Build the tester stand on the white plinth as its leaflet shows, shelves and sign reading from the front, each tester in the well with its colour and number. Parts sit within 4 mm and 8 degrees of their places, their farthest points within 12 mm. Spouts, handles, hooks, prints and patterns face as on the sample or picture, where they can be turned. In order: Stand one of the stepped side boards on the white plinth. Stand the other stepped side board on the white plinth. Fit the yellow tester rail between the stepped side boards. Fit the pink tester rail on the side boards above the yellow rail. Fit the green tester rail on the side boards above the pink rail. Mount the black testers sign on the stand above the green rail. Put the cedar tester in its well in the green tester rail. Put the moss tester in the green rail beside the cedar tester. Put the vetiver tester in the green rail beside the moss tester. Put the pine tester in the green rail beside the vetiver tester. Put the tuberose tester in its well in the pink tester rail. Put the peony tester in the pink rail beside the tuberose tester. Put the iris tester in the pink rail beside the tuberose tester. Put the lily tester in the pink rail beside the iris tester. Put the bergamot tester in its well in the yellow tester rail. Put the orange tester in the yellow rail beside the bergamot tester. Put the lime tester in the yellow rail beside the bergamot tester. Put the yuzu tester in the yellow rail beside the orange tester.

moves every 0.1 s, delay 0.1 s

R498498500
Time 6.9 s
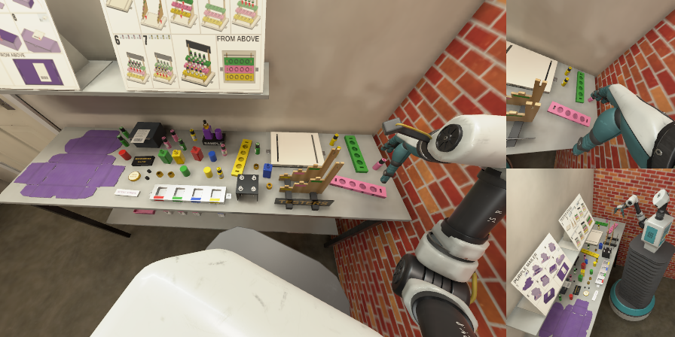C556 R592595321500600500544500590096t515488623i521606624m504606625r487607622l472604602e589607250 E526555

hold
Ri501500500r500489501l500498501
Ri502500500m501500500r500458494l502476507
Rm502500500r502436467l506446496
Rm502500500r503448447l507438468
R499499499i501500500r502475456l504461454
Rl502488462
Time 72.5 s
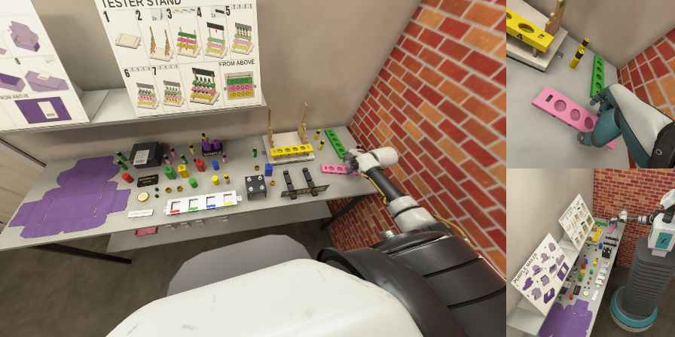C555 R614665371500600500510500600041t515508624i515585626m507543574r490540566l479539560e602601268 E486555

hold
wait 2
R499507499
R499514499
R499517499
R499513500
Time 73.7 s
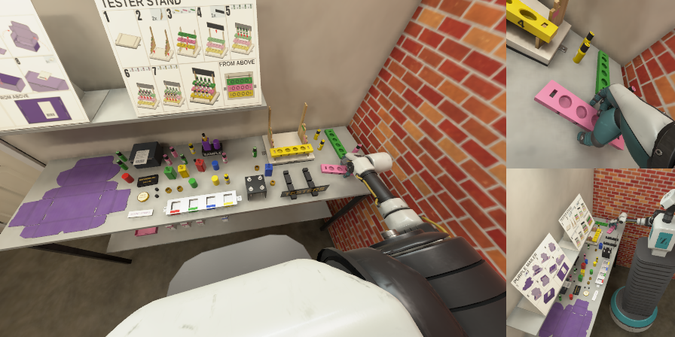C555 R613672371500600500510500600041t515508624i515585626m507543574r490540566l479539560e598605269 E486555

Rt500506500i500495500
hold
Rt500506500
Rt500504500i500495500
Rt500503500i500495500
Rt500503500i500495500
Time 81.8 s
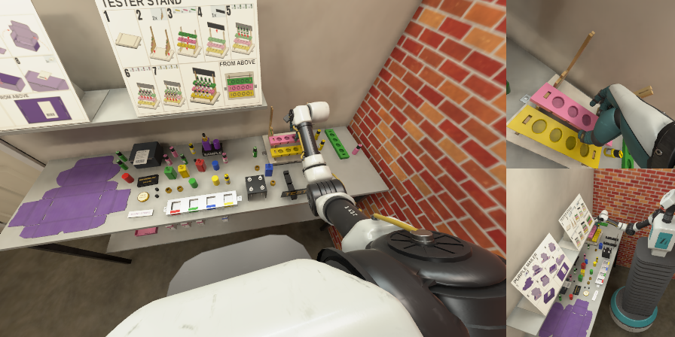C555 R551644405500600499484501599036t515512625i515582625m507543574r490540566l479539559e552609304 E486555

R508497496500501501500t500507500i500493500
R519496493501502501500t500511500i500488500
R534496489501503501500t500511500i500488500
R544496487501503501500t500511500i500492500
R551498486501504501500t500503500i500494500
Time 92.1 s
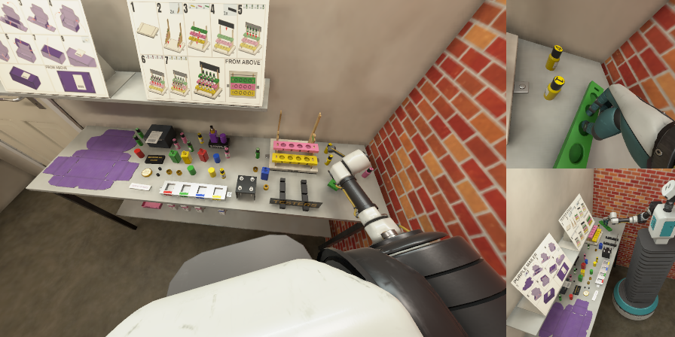C555 R611667365503600501571497570005t515531624i516555626m507545563r490543556l478542551e590613266 E486555

hold
hold
hold
R499502500500501500500
R499506501
R499507501501502500500
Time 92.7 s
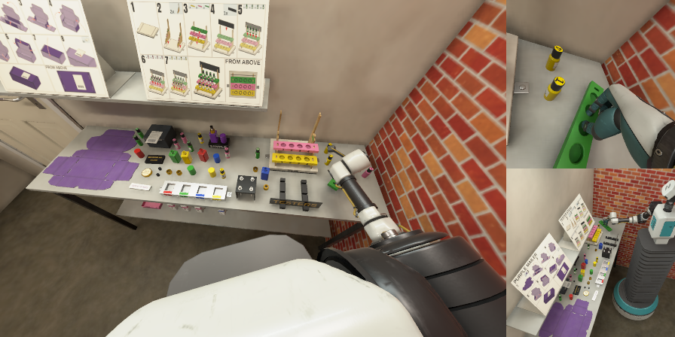C555 R611668365503600501572497569005t515531624i516555626m507545563r490543556l478542551e588614267 E486555

R500506500
hold
R499500500
hold
hold
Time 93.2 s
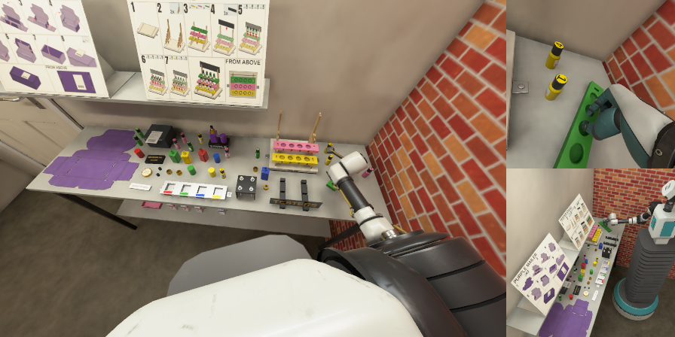C555 R611670366503600502573496568005t515530624i516556626m507545563r490543556l478542551e587615267 E486555

Rt501506499i501494498
Rt500499500i500499500
Rt500498500i500502500
Rt500496500i499504500
Rt500493500i499513499m500500502r500499502l500499501
Rt500493500i499511499m500498506r500497503l501497503
Rt500493500i499506499m500499505r500499505l500499504
Rt500494500m500499507r500499503l500499503
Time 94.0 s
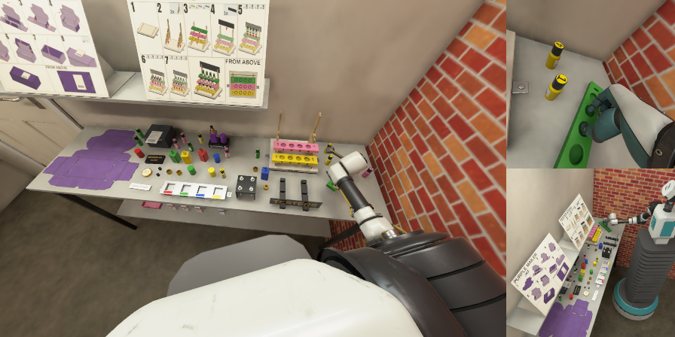C555 R611670366503600502573496568016t515524624i515567625m507544567r490541559l478540553e587615267 E486555

R499496499i500499500m499501504r500501505l500501504
R499489499t500502500m499500506r500499506l501499505
R499484500t501509499i501495499m500500502r500499504l501499503
R499485500t501514498i501491498m500500498r500500498l501500499
R500489500t500504500i500500501m500500501r500500501l500500501
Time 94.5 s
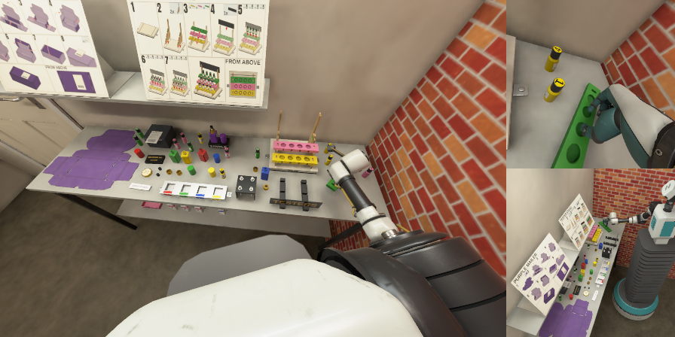C555 R611666366503600502573496568009t516529623i516562624m506544572r490540564l479539558e589613267 E486555

Ri500499500r500500501l500500501
Rt499494501i499504501
Rt500498501i500502500r500500501l500500501
hold
R499498500500499500500t500495500i500508500
R499497501499495501500t500482500i499519500
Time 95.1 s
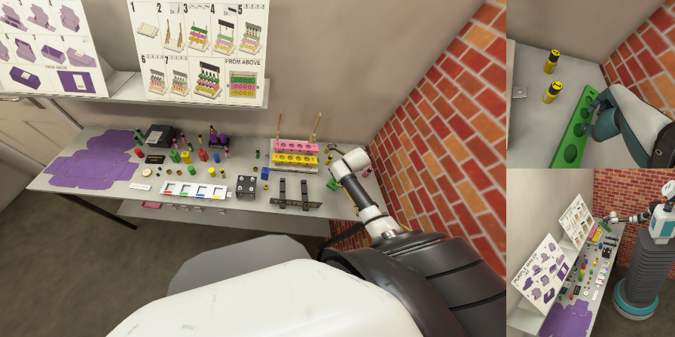C555 R611665366503600502573496568012t515527624i516565625m506544574r490540566l478539559e590613266 E486555

R500496503497489501500t500482500i499519500
R500494505496480502500
R500493506495473503500i500505500
R500492506495469503500t500498500
R500493505495467503500
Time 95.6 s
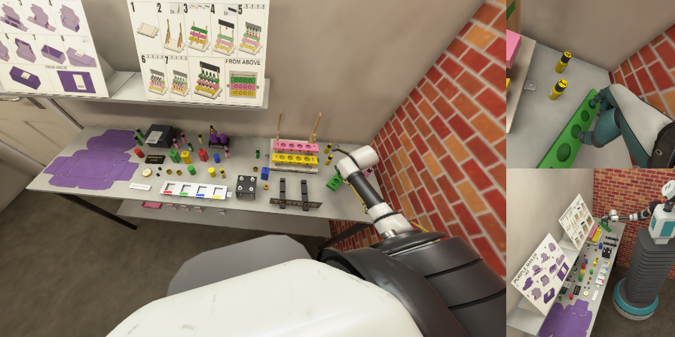C555 R611664368500600496549503587040t515509624i515585625m506544574r490540566l478539560e598606267 E486555

R499494503496467502500
R499494502497466502500
R498494500499466502500
R498493499500466502500
R498494496501466502500
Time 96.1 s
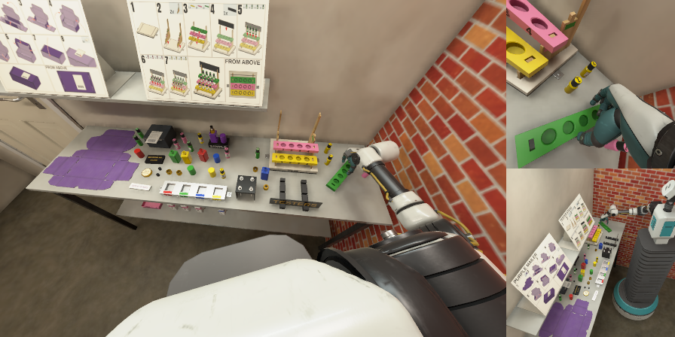C555 R611661369501600491494509599041t515508624i515585625m506544574r490540566l478539560e605596270 E486555

R497494495502466502500
R497496493504467503500
R497498492505469503500
R498502492505474502500
R498507493504480502500
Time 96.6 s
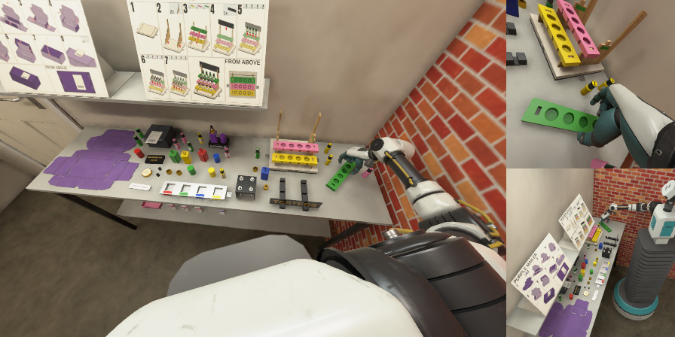C555 R611660367501600496446504584041t515508624i515585625m506544574r490540566l478539560e608591274 E486555

R498510496502488501500
R498510498
R498506499500499500500
R499501499
hold
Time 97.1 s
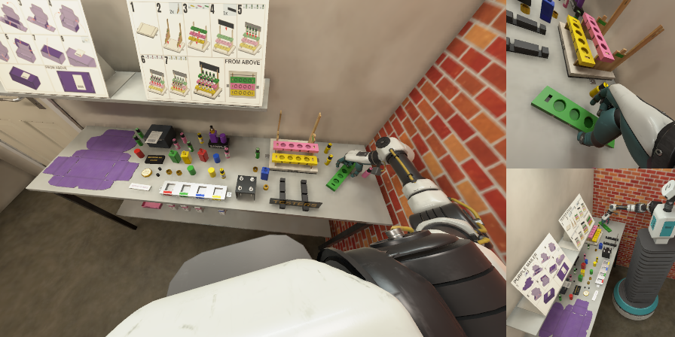C555 R610665365500600500431500572041t515508624i515585625m506544574r490540566l478539560e605593277 E486555

hold
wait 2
R499506499
R498514499500499500500
R498517499
R498512499
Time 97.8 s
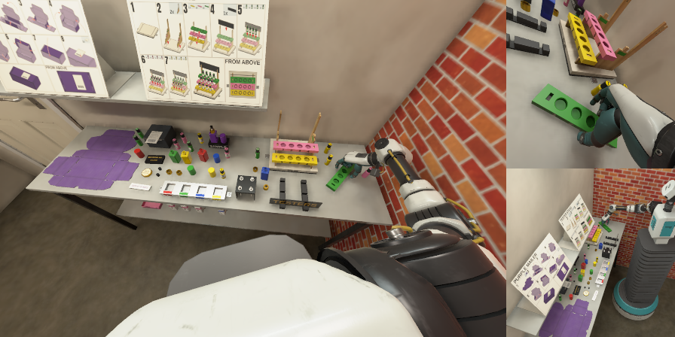C555 R610669365500600500430500572041t515508624i515585625m506544574r490540566l478539560e602596279 E486555

R499506499500500499500
R498501499
hold
hold
hold
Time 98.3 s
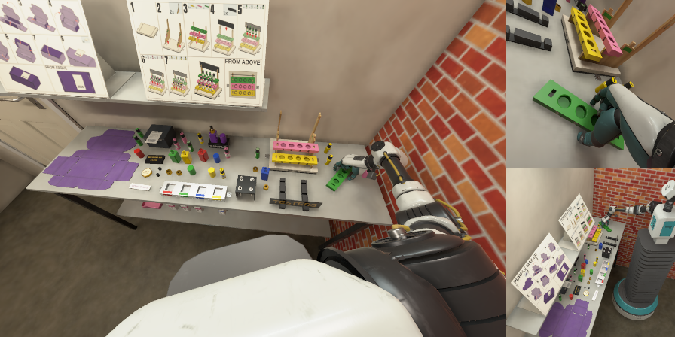C555 R610672365500600500430500572041t515508624i515585625m506544574r490540566l478539560e601597280 E486555

hold
hold
hold
R499497498
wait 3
Rt500505500i500495500
hold
hold
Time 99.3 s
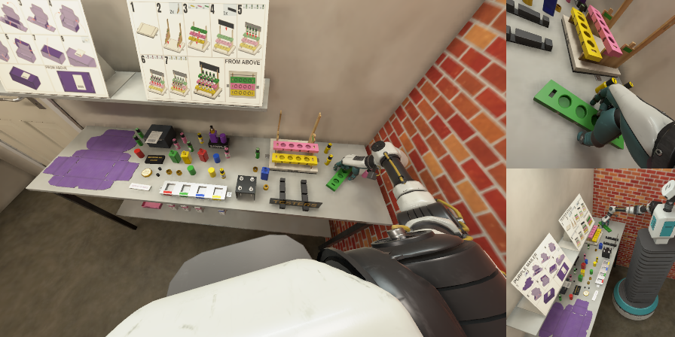C555 R610672365500600500430500572038t515510624i515583625m506544574r490540566l478539560e601597279 E486555

Rt500504500i500495500
Ri500495500
Rt500503500i500495500
Rt500504500i500495500
Rt500504500i500495500
Rt500499500i500499500
Rt501506499i501493499m500500499r500500499l501500499
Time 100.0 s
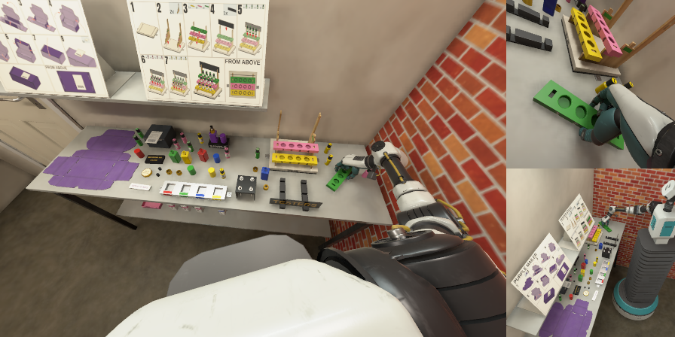C555 R610672365500600500430500572028t515516624i515575626m506544573r490540566l479539559e601597279 E486555

Rt501513498i502487497m500500497r500500497l501500497
Rt501518497i502482496
Rm500500497r500500497
Rt501518497i501483497m500500497r500500497l501500498
Rm500500497l501501498
Rm500500497r500500497l501501498
Rm500500497r500500497l500500498
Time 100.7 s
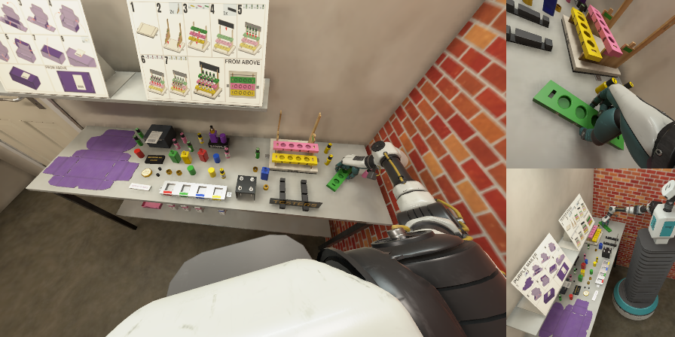C555 R610672365500600500430500572027t515517624i514573625m506544568r490540561l479540555e601597279 E486555

hold
R499493499m500500497r500501497l500500498
R500484499
R495473502499501500500
R487463507498504500500i503483496m500501498r499501499l500501499
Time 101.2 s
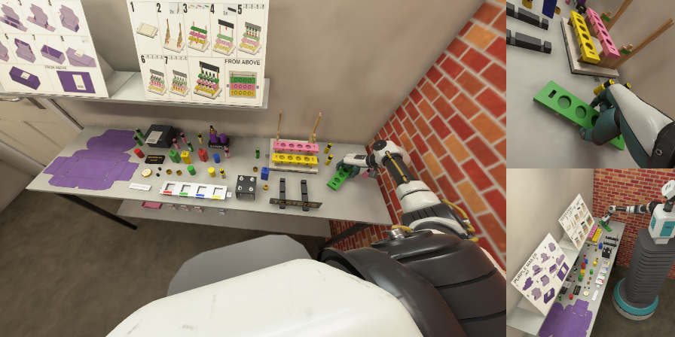C555 R610667365500600500431500572027t515517624i514574625m506544564r491541557l479540552e604595277 E486555

R476458513497508499500
R469459518496511499500
R463464521496514499500r500501499l500501499
R460467524498516500500
R458470525499517499500
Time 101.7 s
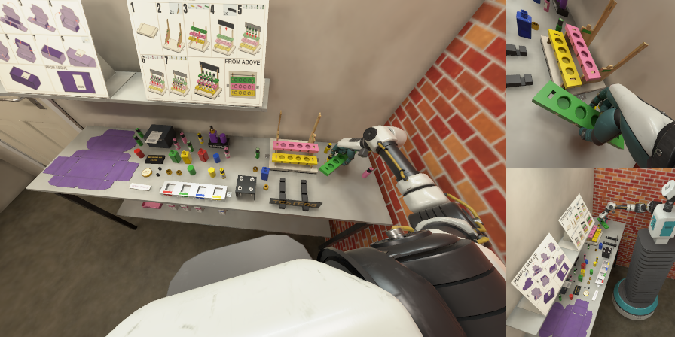C555 R595649374501600494446505584027t515517624i516573625m506545563r490542556l478542551e603595278 E486555

R457472525500518499500
R455474525501519500500
R455476524502520500500
R454478525502521499500
R454480525503522499500
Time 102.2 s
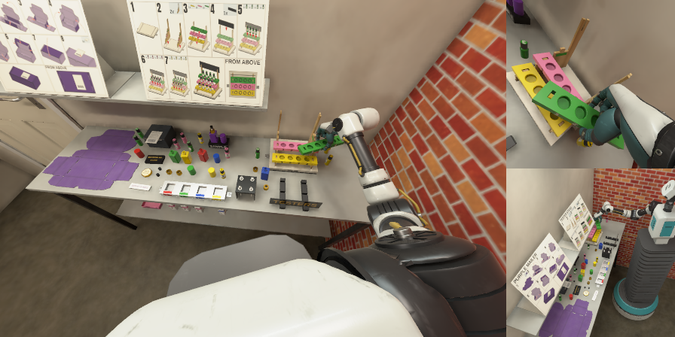C555 R574637387499600495476504597027t515517624i516573625m506545563r490542556l478542551e583608289 E486555

R455482526503522499500
R458485527502521499500
R465492526502518499500
R474500523502514499500
R484507516501508499500t502519496r500501500
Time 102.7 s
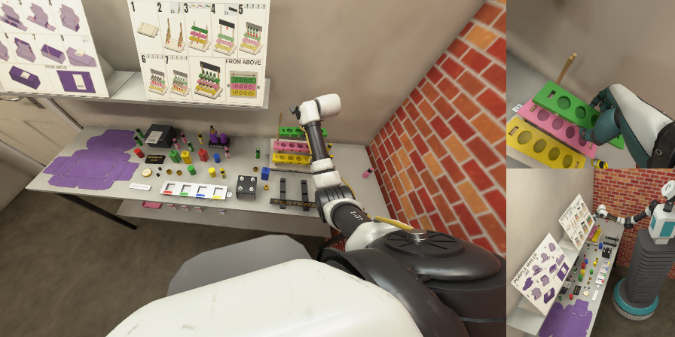C555 R555632400499600499509501600027t515517624i516573625m506545563r490542556l478542551e554611301 E486555

R494509506
R499507500
hold
Rt502517497
hold
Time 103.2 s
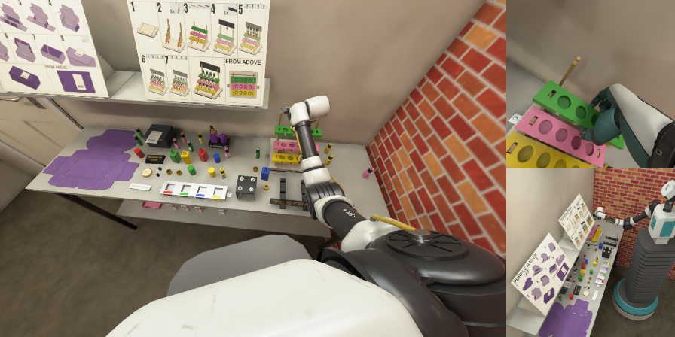C555 R554636402499600499512501599027t515517624i515574625m506545563r490543556l478542551e551611302 E486555

R499499499
hold
hold
hold
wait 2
R500502502
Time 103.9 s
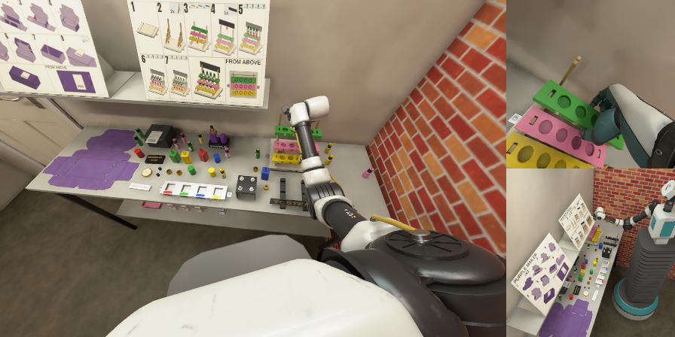C555 R554636402499600499511501599027t516517624i515574625m506545563r490543556l478542551e551611302 E486555

R501506505501500499500
R501510504
R500511502
R499510499
R499507498
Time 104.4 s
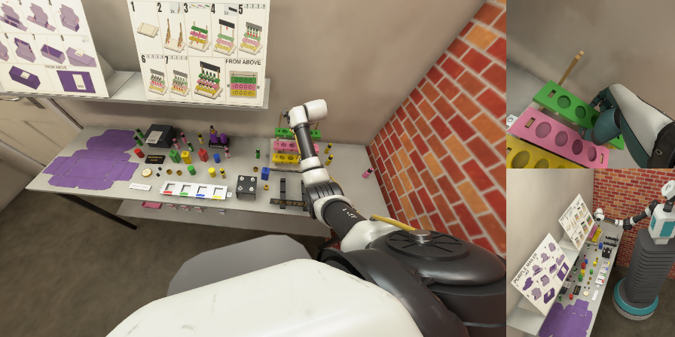C555 R555641404500600500511500599027t516517624i516574625m506545563r490543556l478542551e551611302 E486555

R499503498
R499500499
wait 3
Rt501509499i501491499
Rt500501500i500500501
Rt500498500i500502500
Rt500496500i500504500
Rt500494500i500507499m500499503r500499502l500499501
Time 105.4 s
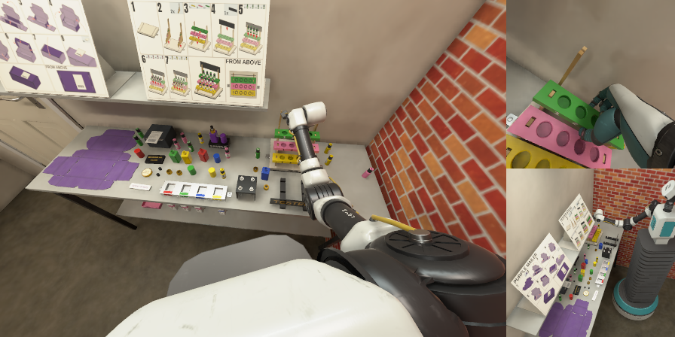C555 R555642404500600500511500599030t515515624i515576626m506545563r490543556l478542551e550611302 E486555

Rm500499507r500500504l501497503
Rt500498500m500498507r500499505l501498505
Ri500501500m500499507r500497505
R500495499t500501500m500500505r500497504l500500502
R500489500r500498503l500500502
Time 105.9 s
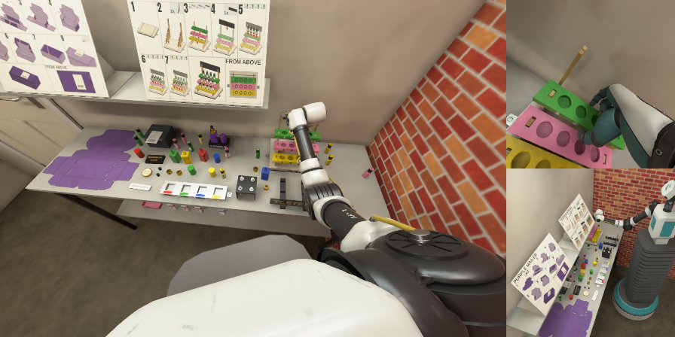C555 R554642404500600500511500599036t515511624i515582625m506543571r490541562l479539556e550611302 E486555

R499483499m500501502
R499480496r500500502l500500502
R499483493l500500502
R499488492501500501500
R499493493r500501501l500500502
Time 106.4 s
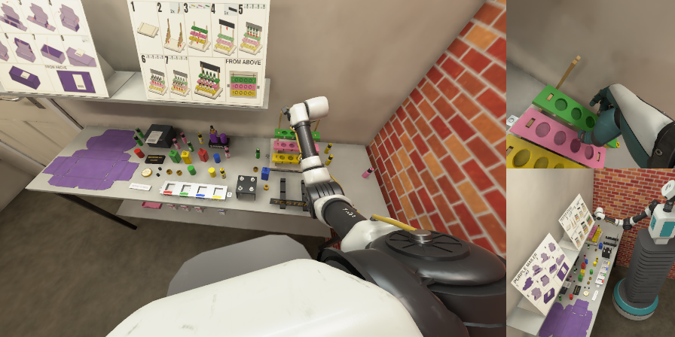C555 R554636403500600500511500599036t515512624i515582625m506544574r490540565l478539558e551611302 E486555

hold
hold
hold
R499498489501500500500t500512500i500488500
R498497476502501501500
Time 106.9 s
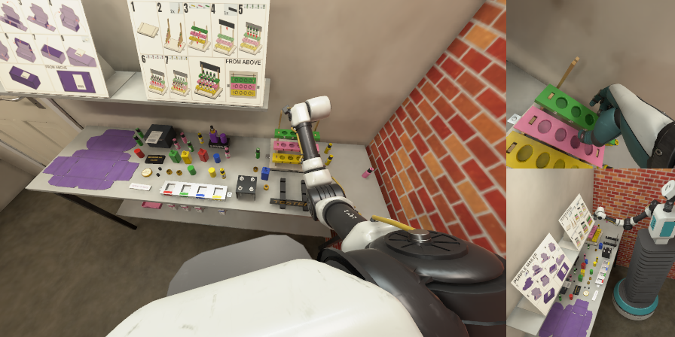C555 R554635402499600501511499599036t515512624i515582625m506544574r490540566l478539560e552612301 E486555

R498499460503501501500t500511500i500488500
R497500450504502502500
R496504444504502502500i500495500
R496507441503502503500t500503500
R496509441502501503500t500502499i500497499
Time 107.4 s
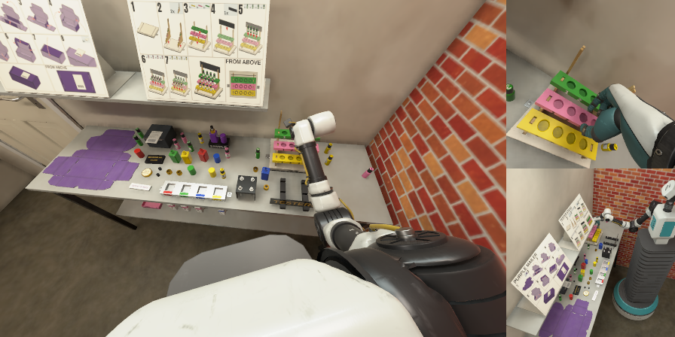C555 R553636381497600508514493599016t515524625i516567626m506544574r490540566l478539560e560623277 E486555

R497509442502501503500t500508498i500492498m500500498r500500498l501500498
R497510442502501503500t500502500i500498500m500499500r499500500l501500500
R497510442501501504500t500505499i500495499m500500499r500500499l501500499
R497511442501501504500t499496501i499504501m500500501r500500501l500500501
R498511443500501504500t499498501
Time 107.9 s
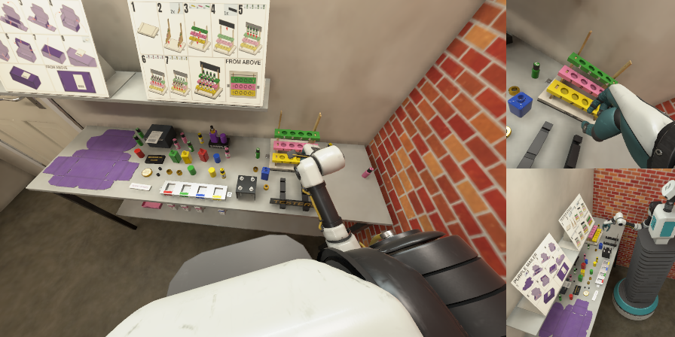C555 R552641352491599511517490598008t516530624i516562624m506543573r490540565l479539559e570626247 E486555

R498512445500501504500m500500501
R498513448500501504500
R498515457499501503500i500501500
R498515468499500502500
R498515483499500502500
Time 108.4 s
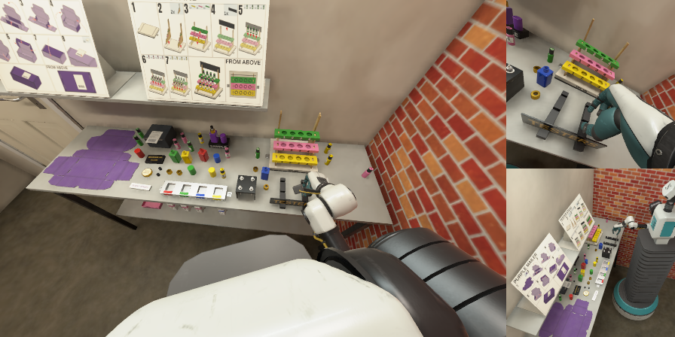C555 R551648327486598512519491598013t515527625i515566625m506544574r490540566l479539560e574618221 E486555

R498513494
R499508500
hold
hold
R498499501
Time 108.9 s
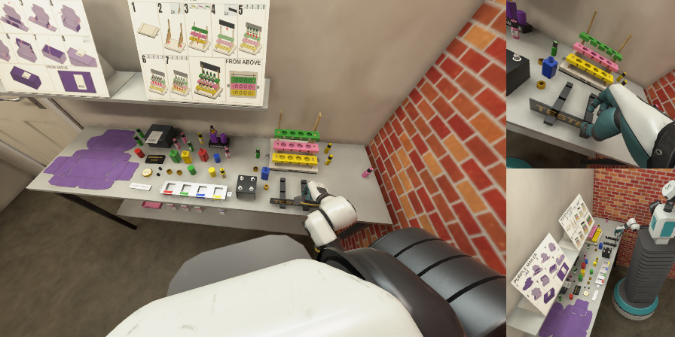C555 R551652324484598511519492598013t515527625i515566625m506544574r490540566l479539560e574617218 E486555

hold
hold
hold
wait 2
R499500502
hold
